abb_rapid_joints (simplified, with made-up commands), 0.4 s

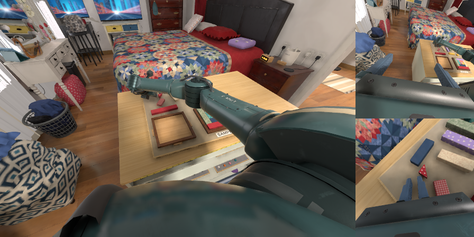R joints 77 10 -87 43 -142 78 89, 703 -216 836, 45 -50 -74, -73 -68 1, 15. L joints 32 77 63 142 -59 105 42, 223 295 1209, 85 -29 -45, -33 -94 -1, 110. Torso joints 329. Base. Head -30 46. Camera 99 -40 1258, 60 -35 -72, -50 -87 0
T_ROB_R: MoveAbsJ [77.4,9.8,-87.1,43.5,-142.0,78.1,89.0], v10, fine, tool0;
T_ROB_R: g_MoveTo 15.1;
T_ROB_L: MoveAbsJ [31.8,76.9,62.5,142.3,-59.4,104.9,42.3], v10, fine, tool0;
T_ROB_L: g_MoveTo 110.0;
Set_torso [328.6];
Set_base [0.0,0.0,0.0];
Set_head [-29.9,45.9];

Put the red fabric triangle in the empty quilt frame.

T_ROB_R: MoveAbsJ [79.4,13.3,-86.4,47.7,-141.1,81.2,88.9], v80, fine, tool0;
T_ROB_R: g_MoveTo 36.1;
Set_base [-0.1,-0.1,0.0];
Set_head [-29.8,45.8];
